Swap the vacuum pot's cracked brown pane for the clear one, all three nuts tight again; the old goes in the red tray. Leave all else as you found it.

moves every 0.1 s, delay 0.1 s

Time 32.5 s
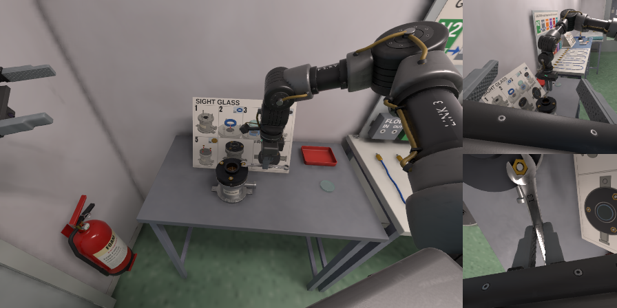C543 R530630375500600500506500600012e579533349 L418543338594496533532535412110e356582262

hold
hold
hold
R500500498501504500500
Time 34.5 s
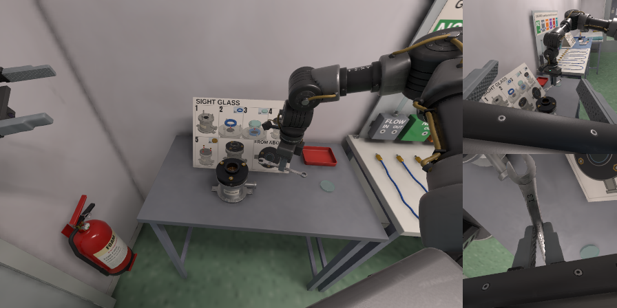C543 R548633367500600500562500579012e597537344 L418543338594496533532535412110e356582262

R526554482500559500500e526539495
R519552486500551500500e519543496
R514547490500541500500e513540497
R508536495500526500500
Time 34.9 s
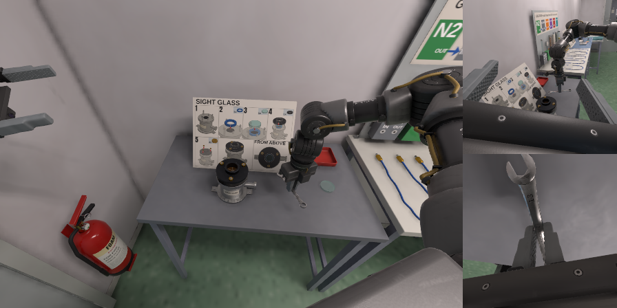C543 R557655361500600499599500515012e605553342 L418543338594496533532535412110e356582262

R503524498501514500500
R500515499
R499510499500502500500
R500506500
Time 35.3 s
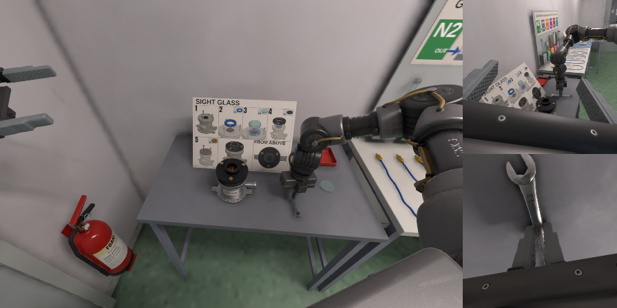C543 R557661361500600500600500507012e605558343 L418543338594496533532535412110e357582262

R500502500500500500518
hold
hold
hold
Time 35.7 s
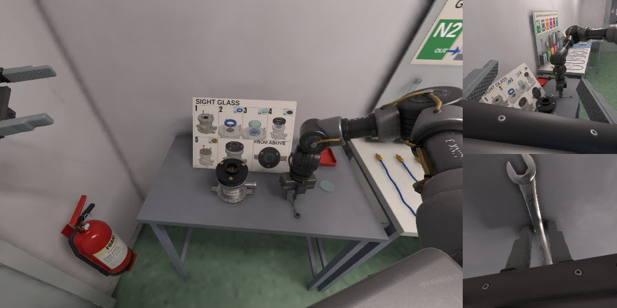C543 R557662361500600500600500507030e605559343 L418543338594496533532535412110e356582262

R500500500
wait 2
R499488500500501500500
R496474500500502500497
R487459500500504500500
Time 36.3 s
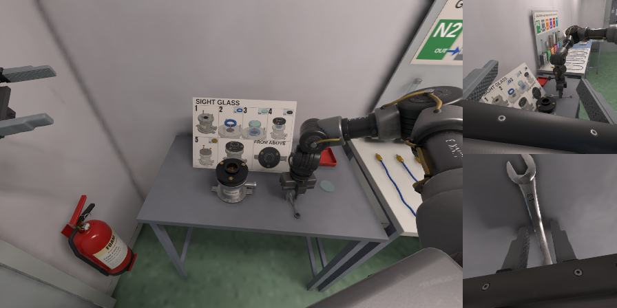C543 R557659361500600500600500506030e606556342 L418543338594496533532535412110e356582262

R476451498500507500500e487472505
R463448498500509500500e475468510
R455450498499510500497e467468512
R448455498499511500500e456465513
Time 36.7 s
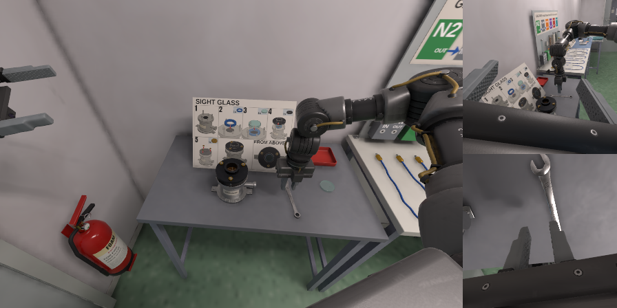C543 R546641361499600501600501497024e598545345 L418543338594496533532535412110e356582262

R445460498499512500500e451463511
R442463498500512499500
R440467497500512500500e443471506
R437473497500511500500e440473503
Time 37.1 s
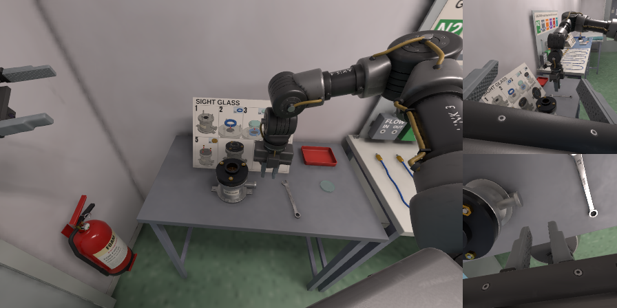C543 R525625360500600500598500481024e578532349 L418543338594496533532535412110e356582262

R438480497500510500497e441480501
R448497498500507500497e449495502
R463513499500505500497e463510504
R482524500e479517505
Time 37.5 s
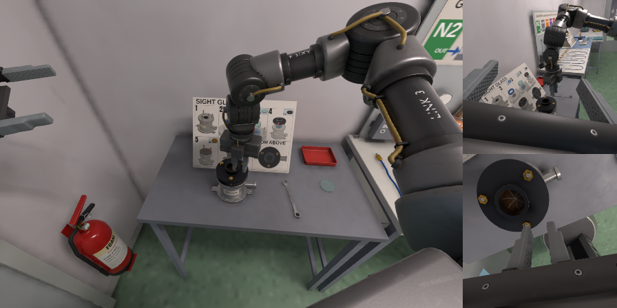C543 R503619359500600500595500469021e558528350 L418543338594496533532535412110e357582262

R494526500
R501522500500500501500
R501516500
R500508500
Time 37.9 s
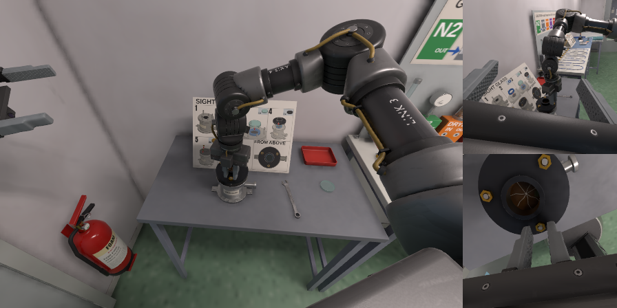C543 R500629359500600500595500467021e555534352 L418543338594496533532535412110e356582262

hold
hold
hold
hold
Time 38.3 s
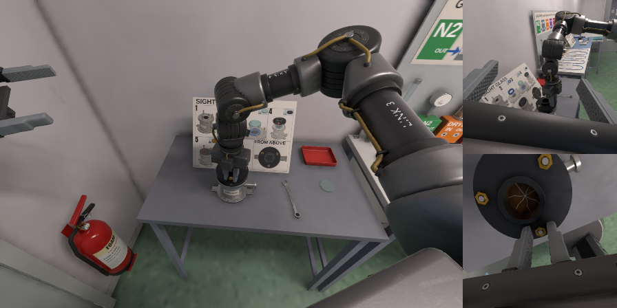C543 R500630359500600500595500467021e555535352 L418543338594496533532535412110e356582262

R501500500500500500479
hold
R500500500
hold
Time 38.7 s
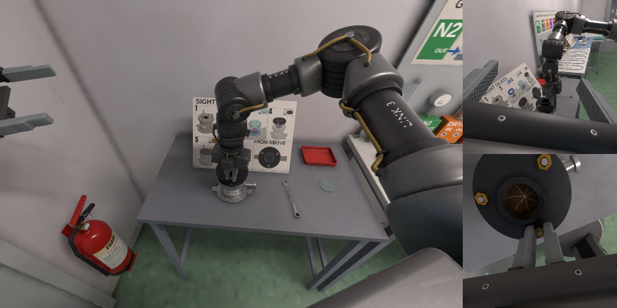C543 R500630359500600500595500467012e555535352 L418543338594496533532535412110e356582262

R500500500500487500500
R500500500500465500500
R500500500500448500500
R500500500500441500500e496488497
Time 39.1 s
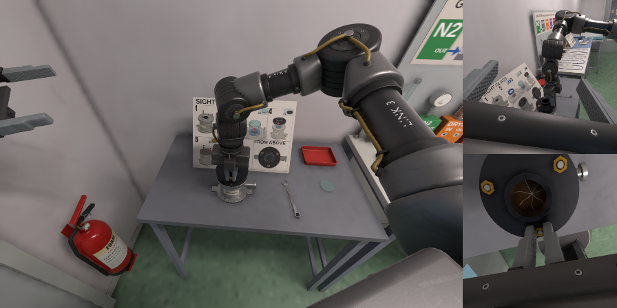C543 R500630359500600500599500516012e554534352 L418543338594496533532535412110e356582262

R500500500500439500500
R500500500500438500500
R500500500500438500500
R500500500500439500500e495489496
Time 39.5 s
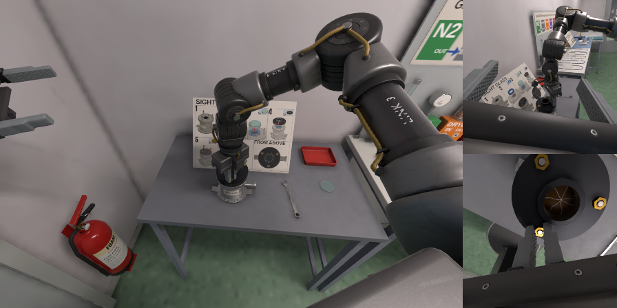C543 R500630359500600500563500578012e552530351 L418543338594496533532535412110e356582262

R500500500500438500500e498494498
R500500500500438500500
R500500500500439500500
R500500500500439500500e501501500
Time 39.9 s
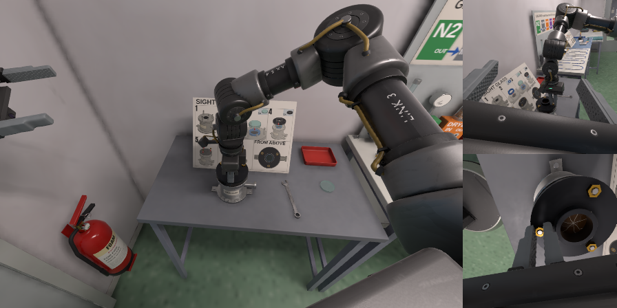C543 R499630359500600500485500599012e551527350 L418543338594496533532535412110e356582262

R500500500500439500500
R500500501500439500500e503502501
R500500501500451500510e502502501
R500500501500473500506
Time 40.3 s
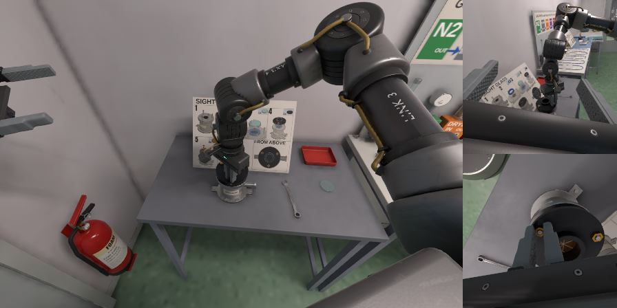C543 R500630359500600500419500559014e552528350 L418543338594496533532535412110e356582262

hold
R500500500500499500500
R500496499500513500500
R500489499500536500500
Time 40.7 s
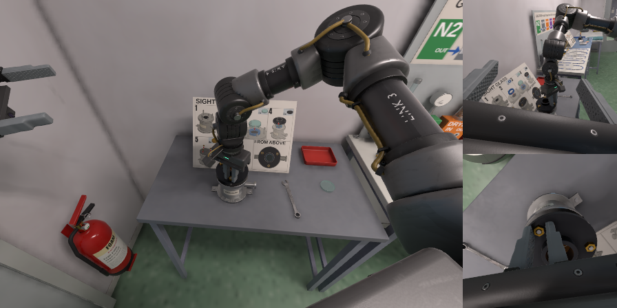C543 R500629359500600500418500557018e552528350 L418543338594496533532535412110e357581262

R501487499500555500500
R501492500500563500500
R501498500500565500500
R500500500500564500500
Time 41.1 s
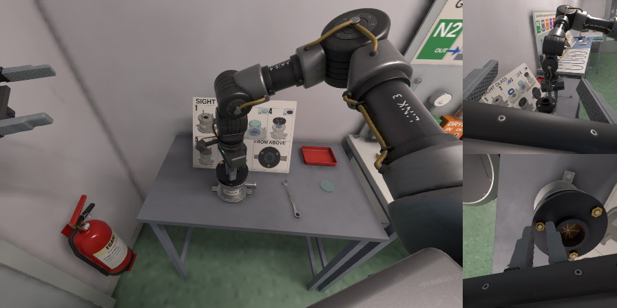C543 R500626359500600500483500598018e555530351 L418543338594496533532535412110e356581262

R500500500500564500500e503509503
R500500500500565500500
R500500500500565500500
R500500500500565500500e501504501
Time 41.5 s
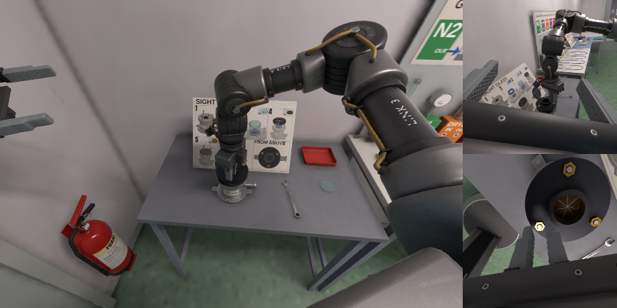C543 R500626359500600500572500569018e556535352 L418543338594496533532535412110e356582262

R500500500500564500500e498497499
R500500498500565500500
R500500498500565500500e499497499
R500500499500565500500
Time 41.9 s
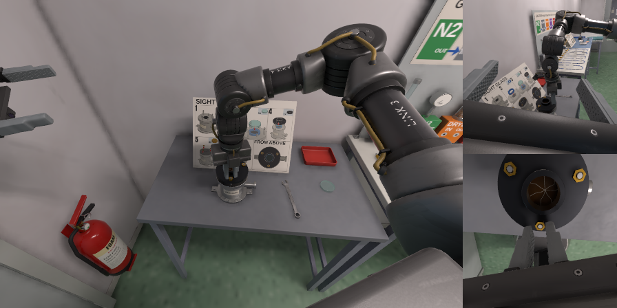C543 R500626359500600500600500499018e556534352 L418543338594496533532535412110e357582262

R500500500500564500500e499500500
R500500500499564500500e500499500
R500500500500564500500e500498500
R500500500500564500500
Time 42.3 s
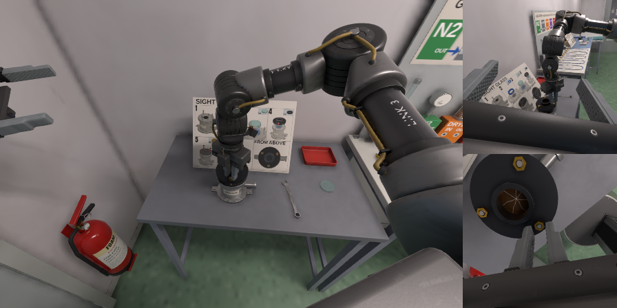C543 R500626359500600500564500423018e556534352 L418543338594496533532535412110e356582262

R500500499500564500500e500500500
R500500500499565500500e499497499
R500499500500564500500
R500500500500564500500e500500500
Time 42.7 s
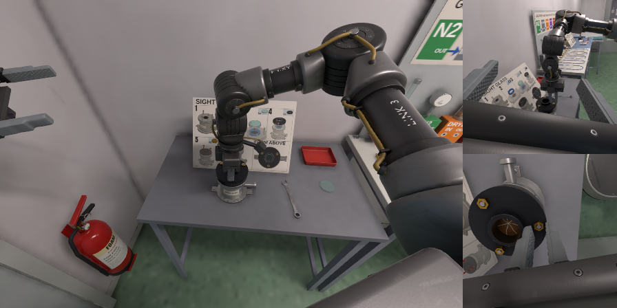C543 R499626359500600500482500402018e556534352 L418543338594496533532535412110e356582262

R500500500500564500500e501499500
R500500500500564500500
R501504500500551500500
R500510501500528500500
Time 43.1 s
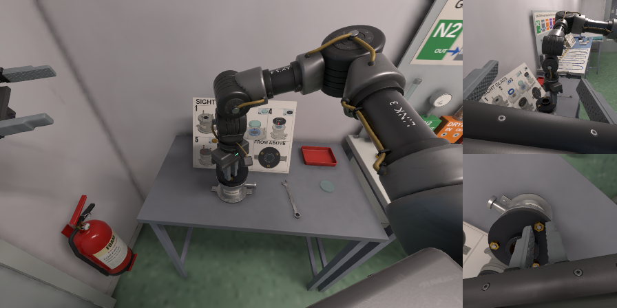C543 R500627359500600500413500450018e556536352 L418543338594496533532535412110e356582262

R501512502
R500508501
hold
hold
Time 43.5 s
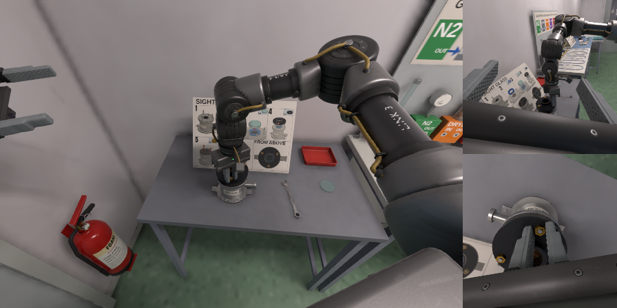C543 R500630359500600500412500453018e556539353 L418543338594496533532535412110e356582262

hold
R500500500500500501492
R500500500
hold
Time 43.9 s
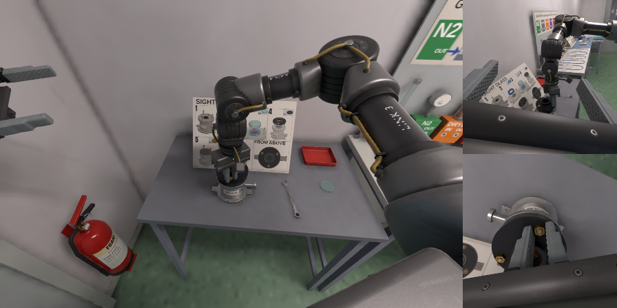C543 R500630359499600500412500453013e556539353 L418543338594496533532535412110e356582262

hold
R500499499500496500500
R500499499500476500500e497492498
R500499499500453500500
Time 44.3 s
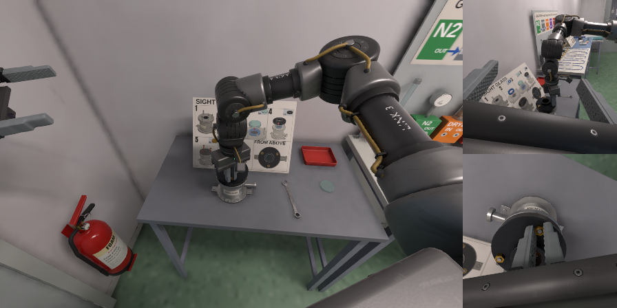C543 R500630359499600500417500444012e556538353 L418543338594496533532535412110e356582262

R500499499500439500500
R501499500500436499500e495489497
R501499500500436499500
R501499500501435500500
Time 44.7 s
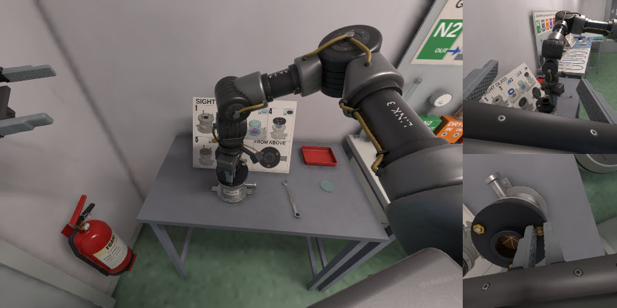C543 R499630359500600500487500401012e554534352 L418543338594496533532535412110e356582262

R501499500501436500500e496489497
R501499500500436500500
R501499501500436500500e492485495
R501499501501436500500
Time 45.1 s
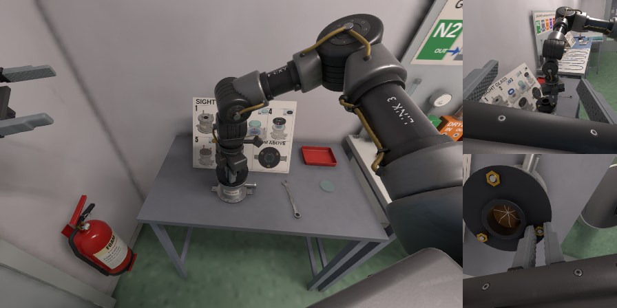C543 R499630359499600499568500427012e553530350 L418543338594496533532535412110e356582262

R501499501501436500500
R501499501501436500500e499498499
R500499501501436500500
R500499501501436500500e501503501
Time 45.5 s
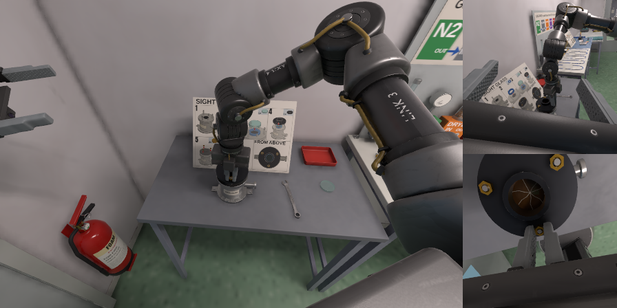C543 R500630359500600499600500504012e552527350 L418543338594496533532535412110e356582262

R500499501501435500500
R500499501501436500500e501502501
R500499501501436500500
R499499501500435500500
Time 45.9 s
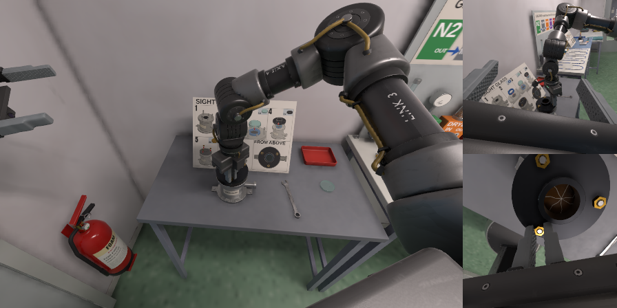C543 R500630359500600500561500579012e552528350 L418543338594496533532535412110e356582262

R499499501500436500500e500500500
R499499501500435501500
R499499500500436501500e504503501
R499499500500435501500
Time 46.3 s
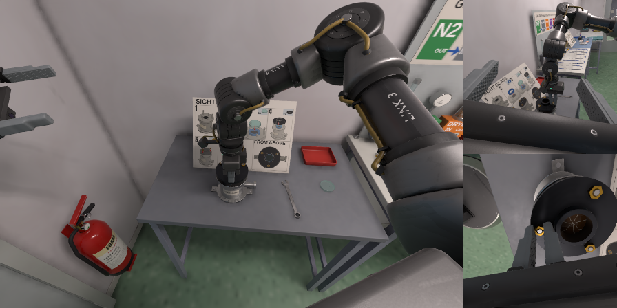C543 R500630359500600500478500598012e551527350 L418543338594496533532535412110e356582262

R499499500500435500500e499497499
R499499500501439500506e501502501
R499499500501460500500
R500500500500483500500
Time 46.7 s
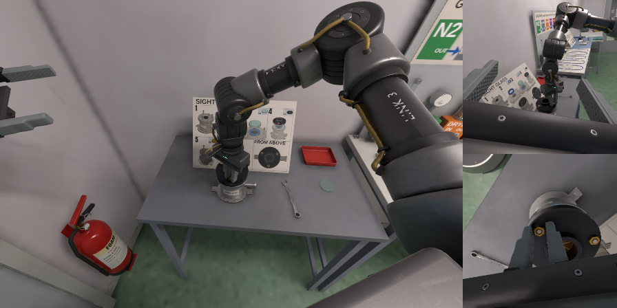C543 R500629359500600500417500555018e552528350 L418543338594496533532535412110e357582262

hold
R501499499500504500500
R500494499500524500500
R500488499500547500500
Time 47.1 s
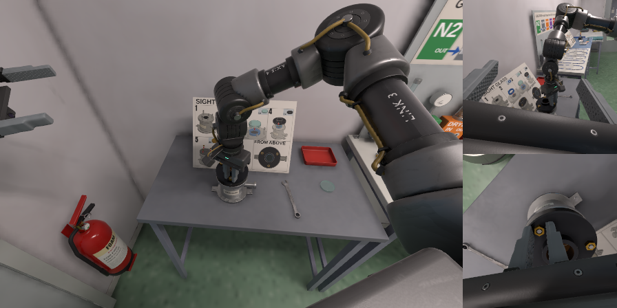C543 R500629359500600500421500561018e552528350 L418543338594496533532535412110e356582262

R500490500500561500500
R501495500500564500500
R501500500500564500500
R500500500500564500500e504509503
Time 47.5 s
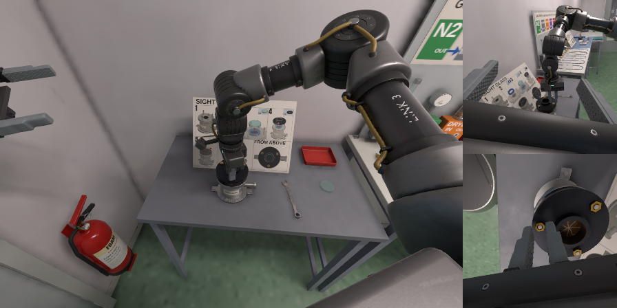C543 R500626359500600500493500600018e555531351 L418543338594496533532535412110e356582262

R500500500500565500500
R500500500500565500500
R500500500500565500500
R500500500500563500500e501499500
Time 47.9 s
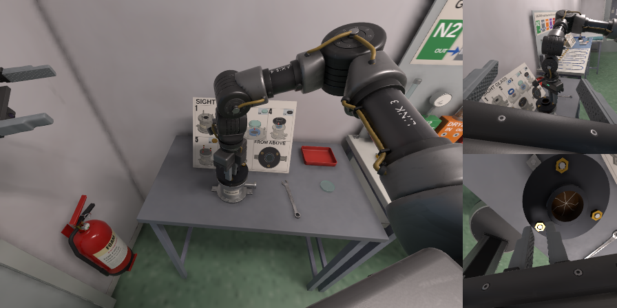C543 R500626359500600500573500569018e556535352 L418543338594496533532535412110e356582262

R500500499500564500500
R500499498500564500500e501499500
R500500498500564500500e500497499
R500500499500565500500
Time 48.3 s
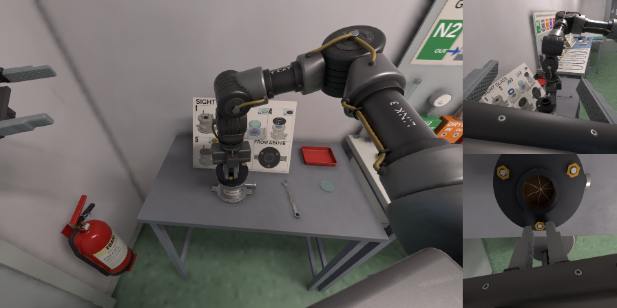C543 R500626359500600500598500478018e556534352 L418543338594496533532535412110e356582262

R500500500500565500500e501503501
R500500500500564500500e500499500
R500500500500564500500e498496499
R500500499500564500500
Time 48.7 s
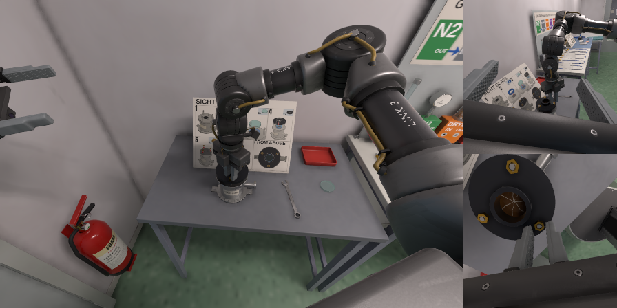C543 R499626358500600500555500417018e556534352 L418543338594496533532535412110e356582262

R500499500499564500500e500500500
R500500500499564500500e500499500
R500500500500564500500
R501500500500564500500e499497499
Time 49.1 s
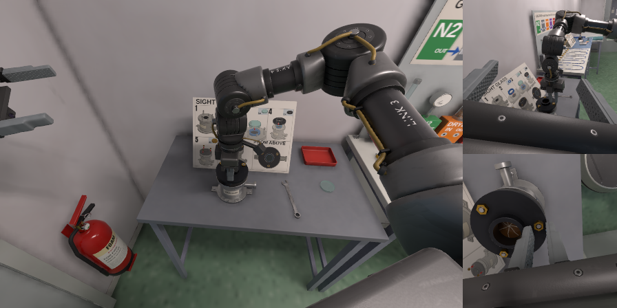C543 R499626358500600500471500404018e556535352 L418543338594496533532535412110e356582262

R500500500500564500500
R500500500500560500500
R500507500500540500500
R501512502
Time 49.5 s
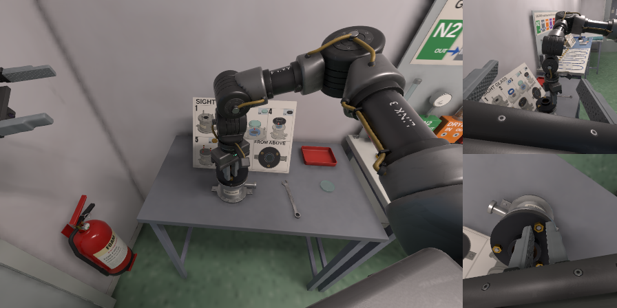C543 R500627359500600500413500450018e556536353 L418543338594496533532535412110e357582262

R501510502
Re499500500
hold
R500499499500500500500
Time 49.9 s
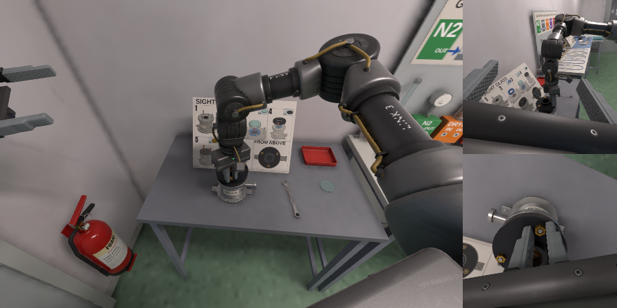C543 R500630359500600500412500453018e556538353 L418543338594496533532535412110e356582262

hold
R500500500500500500491
hold
hold
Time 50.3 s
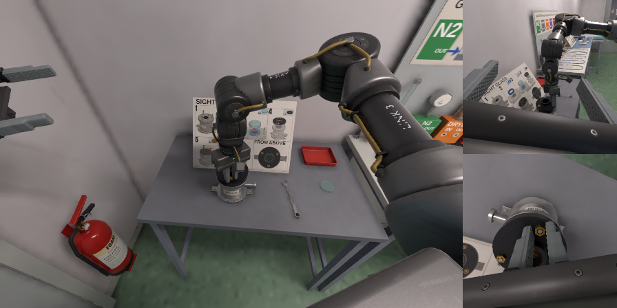C543 R500630359500600500412500453013e556538353 L418543338594496533532535412110e356582262

hold
hold
hold
R500500500500487500500
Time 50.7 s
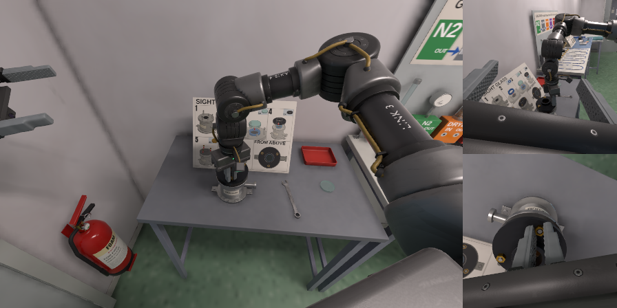C543 R500630359500600500412500452012e556538353 L418543338594496533532535412110e356582262

R500500500500464500500
R500500500500445500500e498491498
R500500500500437500500
R500500500500436500500e497488497
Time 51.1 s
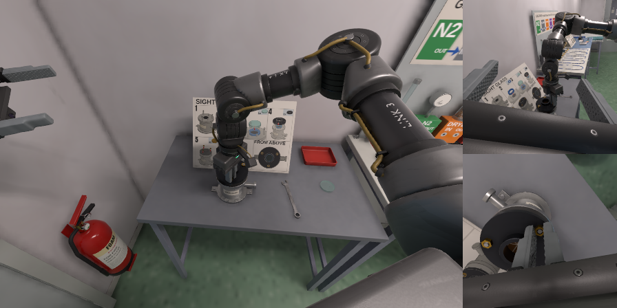C543 R500630359500600500456500410012e555535352 L418543338594496533532535412110e356582262

R500500500500436500500
R500500500500436500500e495487496
R500500500500436500500
R500500500500436500500
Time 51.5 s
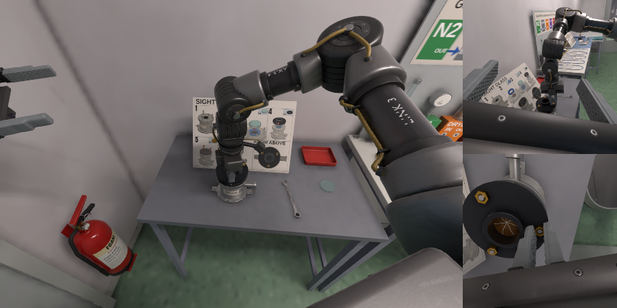C543 R500629359500600500541500409012e553530351 L418543338594496533532535412110e356582262

R500500500501436500500e495488496
R500500500501435500500
R500500501500435500500e499496499
R500500501500436500500
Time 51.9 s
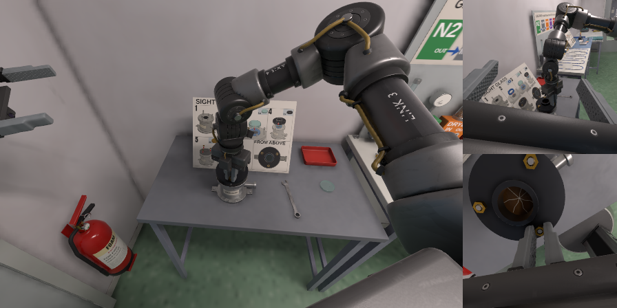C543 R500630359500600500596500472012e551527350 L418543338594496533532535412110e356582262

R500500501500436500500e502503501
R500500501501435500500
R500500501500435500500e501500500
R500500501500436501500e501499500
